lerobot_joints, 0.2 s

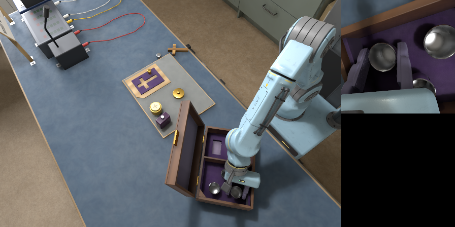R joints 8 21 22 114 -131 -20 -61, 577 156 46, 47 43 -78, 63 -77 -4, 40. Torso joints 347. Camera 760 185 890, -20 -41 -89, -83 56 -7
{"j1.pos": 7.7, "j2.pos": 20.6, "j3.pos": 21.9, "j4.pos": 113.8, "j5.pos": -131.5, "j6.pos": -20.2, "j7.pos": -61.1, "grip.pos": 56, "t1.pos": 347.4}

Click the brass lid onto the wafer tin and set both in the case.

{"j1.pos": 6.0, "j2.pos": 18.9, "j3.pos": 19.4, "j4.pos": 112.3, "j5.pos": -132.8, "j6.pos": -23.6, "j7.pos": -57.3, "grip.pos": 56, "t1.pos": 347.5}
